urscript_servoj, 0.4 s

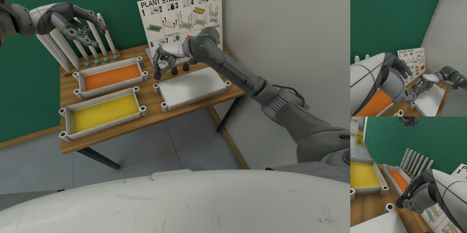R joints 40 32 -39 109 66 -56 3, 617 10 110, -4 40 -92, 50 80 32, 6, tips 17 41 134, 26 64 135, 7 62 135, -11 46 61. L joints 37 78 -27 129 92 -37 60, 567 184 314, -13 -78 -61, -97 22 -7, 46, tips 14 -20 134, 26 -82 135, 7 -82 135, -11 -44 71. Torso joints 529. Base. Head -6 61. Camera 119 -5 589, 48 -5 -88, -10 -100 0
servoj([0.6971, 0.5629, -0.6721, 1.8958, 1.1595, -0.9692, 0.0448]) # right
rq_move(241) # right
set_thumb([0.017, 0.041, 0.134]) # right
set_index([0.026, 0.064, 0.135]) # right
set_middle([0.007, 0.062, 0.135]) # right
set_ring([-0.011, 0.046, 0.061]) # right
servoj([0.6454, 1.3560, -0.4738, 2.2588, 1.5982, -0.6416, 1.0443]) # left
rq_move(143) # left
set_thumb([0.014, -0.020, 0.134]) # left
set_index([0.026, -0.082, 0.135]) # left
set_middle([0.007, -0.082, 0.135]) # left
set_ring([-0.011, -0.044, 0.071]) # left
set_torso([0.529])
set_base([0.000, 0.000, 0.0000])
set_head([-0.0988, 1.0695])

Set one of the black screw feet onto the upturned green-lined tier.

servoj([0.5025, 0.5809, -0.5317, 1.9659, 1.2634, -0.7828, 0.0292]) # right
rq_move(255) # right
set_thumb([0.017, 0.057, 0.127]) # right
set_index([0.024, 0.055, 0.132]) # right
set_middle([0.007, 0.055, 0.131]) # right
set_ring([-0.011, 0.045, 0.060]) # right
servoj([0.8638, 1.1847, -0.6014, 2.3098, 1.4483, -0.8229, 1.5236]) # left
rq_move(142) # left
set_base([0.000, 0.000, -0.0001])
